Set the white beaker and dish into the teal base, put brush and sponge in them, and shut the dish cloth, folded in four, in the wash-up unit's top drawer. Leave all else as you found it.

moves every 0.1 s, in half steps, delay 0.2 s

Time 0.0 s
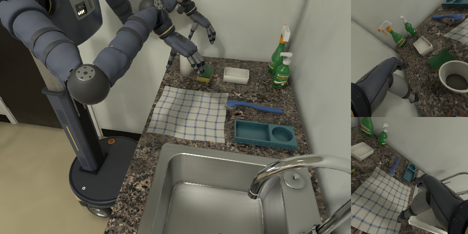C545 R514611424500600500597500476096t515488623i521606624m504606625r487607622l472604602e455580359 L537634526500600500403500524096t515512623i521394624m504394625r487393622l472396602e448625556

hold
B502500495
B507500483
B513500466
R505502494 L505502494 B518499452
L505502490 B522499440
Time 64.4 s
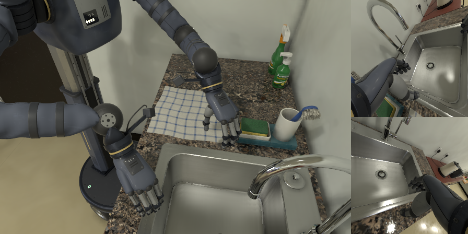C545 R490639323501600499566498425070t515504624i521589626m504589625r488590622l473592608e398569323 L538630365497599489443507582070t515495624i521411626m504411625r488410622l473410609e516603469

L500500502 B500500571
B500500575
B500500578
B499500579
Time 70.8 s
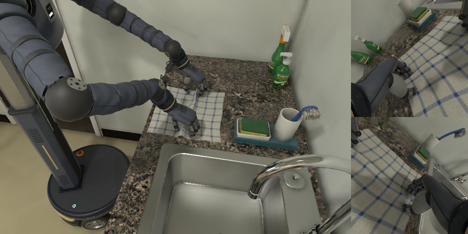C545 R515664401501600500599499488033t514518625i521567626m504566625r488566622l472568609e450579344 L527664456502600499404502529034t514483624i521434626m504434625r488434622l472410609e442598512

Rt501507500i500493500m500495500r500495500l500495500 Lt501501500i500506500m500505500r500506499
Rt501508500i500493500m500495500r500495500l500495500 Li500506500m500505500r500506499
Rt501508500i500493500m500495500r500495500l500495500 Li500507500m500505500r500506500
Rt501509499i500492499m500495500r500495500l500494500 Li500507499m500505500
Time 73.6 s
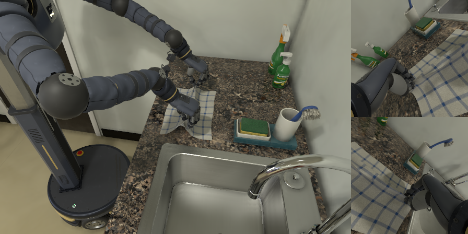C545 R520648400507600499599493489000t515537624i522549625m503548624r488547622l473549610e449573340 L532648456508600497405508529000t515468623i520454624m504456624r488454622l473412610e448587519

R559440488498498478500 L555440489494498479500
R557438490498498478500 L553438491494498479500
R553442491498498480500 L551440493494498481500
R551446491498498482500 L547448493496498482500t503476491
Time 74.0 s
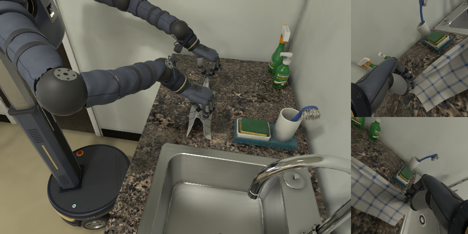C545 R532636397521598498597479490000t515537624i522549625m503548624r488547622l473549610e449571340 L543636454520598494406521527000t515468623i520454624m504456624r488454622l473412610e449583516

R539458494499500486500e508488503 L537460494497498486500e508476481
R527472495499500490500 L524474496497500490500e509476491
R514486497 L514484499e504484496
R504494500 L504494500
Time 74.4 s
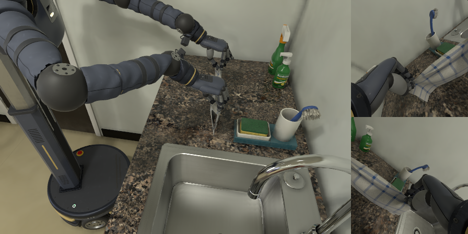C545 R542626396532595497594468491000t515537624i522549625m503548624r488547622l473549610e451569340 L553626452531595492409532525000t515468623i520454624m504456624r488454622l473412610e451578511

hold
hold
hold
hold
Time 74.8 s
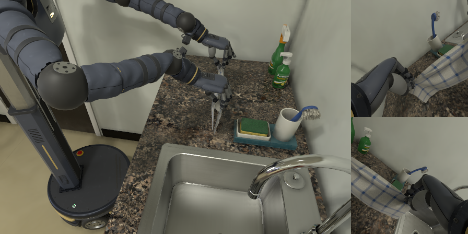C545 R544624395534594497594466492000t515537624i522549625m503548624r488547622l473549610e451568341 L554625452533594491409534525000t515468623i520454624m504456624r488454622l473412610e452576510

hold
L498500502
hold
hold
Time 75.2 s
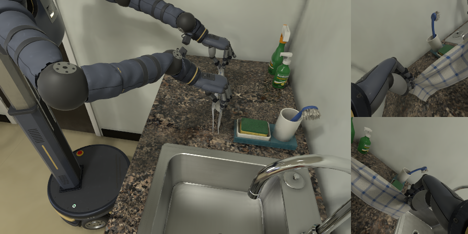C545 R544625395534594497594466492000t515537624i522549625m503548624r488547622l473549610e451568341 L554625452533594491409534525000t515468623i520454624m504456624r488454622l473412610e452576510

hold
hold
hold
L500500502
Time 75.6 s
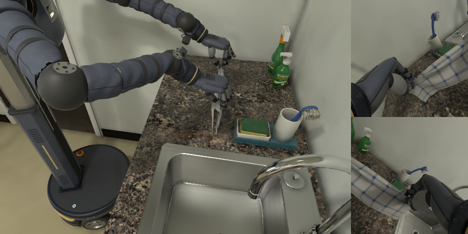C545 R544625395534594497594466492000t515537624i522549625m503548624r488547622l473549610e451568341 L554625452533594491409534525000t515468623i520454624m504456624r488454622l473412610e452576510

hold
hold
hold
hold
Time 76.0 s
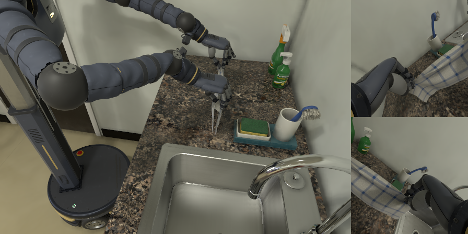C545 R544625395534594497594466492000t515537624i522549625m503548624r488547622l473549610e451568341 L554625452533594491409534525000t515468623i520454624m504456624r488454622l473412610e452576510

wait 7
R484510502 L482510502
R463522506 L463522506
R447534511 L447534511
R437540512 L438540514
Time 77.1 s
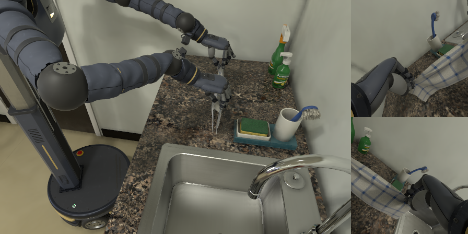C545 R541626396533594497594466492000t515537624i522549625m503548624r488547622l473549610e450569340 L551627452533594491409534525000t515468623i520454624m504456624r488454622l473412610e451579515

R435544512 L434544514e479536554
R435546512 L435546512e477536548
R437550510500500500500 L437550510e474538542
R437550510 L437552510e470540535
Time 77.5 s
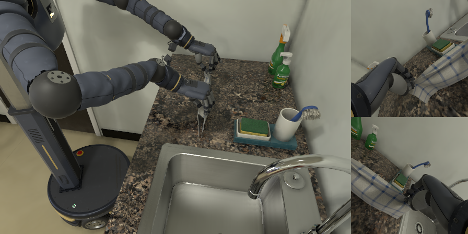C545 R530634398534594497594466492000t515537624i522549625m503548624r488547622l473549610e446572338 L540634455533594491409534525000t515468623i520454624m504455624r488454622l473412610e448585524

R439550510 L439550512e469540531
R439552510 L439552512e467540529
R441554512 L441554512e467538525
R445554511 L445556511e466538521
